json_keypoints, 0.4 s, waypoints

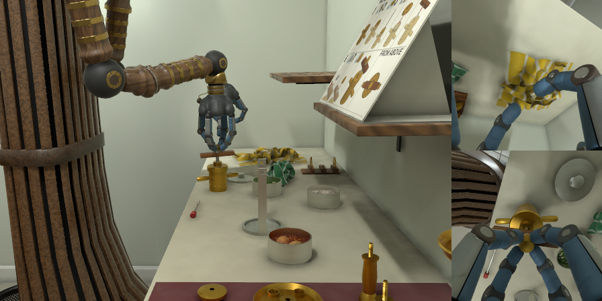R 370 193 941, -1 1 -100, 95 -32 -1, 20, tips 0 -20 178, 21 0 177, 0 20 178, -20 -1 178. L 379 569 969, 21 22 -95, -95 26 -15, 33, tips 0 27 163, 143 0 160, 0 -26 163, -146 0 158. Camera 588 -1237 1209, -13 97 -19, 99 13 -2
{"right": {"points": [370.8, 192.3, 1060.8, 351.0, 199.6, 940.9, 389.2, 186.5, 940.7], "thumb": [0.0, -20.2, 177.6], "index": [20.5, -0.1, 177.0], "middle": [0.0, 19.7, 177.6], "ring": [-20.0, -0.6, 177.5]}, "left": {"points": [353.3, 542.2, 1083.2, 353.2, 575.8, 965.0, 403.9, 561.7, 972.9], "thumb": [0.0, 26.6, 162.5], "index": [143.3, 0.1, 160.0], "middle": [0.1, -26.2, 162.6], "ring": [-146.0, -0.1, 157.7]}}

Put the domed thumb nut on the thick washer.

{"right": {"points": [370.3, 192.7, 1058.7, 362.3, 202.5, 938.8, 378.5, 183.6, 938.7], "thumb": [0.0, -11.2, 173.2], "index": [7.0, 1.1, 170.1], "middle": [1.2, 8.4, 171.9], "ring": [-7.7, -3.2, 171.3]}, "left": {"points": [355.1, 542.0, 1083.4, 353.8, 575.5, 965.2, 404.5, 561.7, 972.6], "thumb": [0.0, 26.2, 162.6], "index": [146.3, 0.1, 157.2], "middle": [0.1, -25.9, 162.6], "ring": [-145.4, -0.1, 157.8]}}
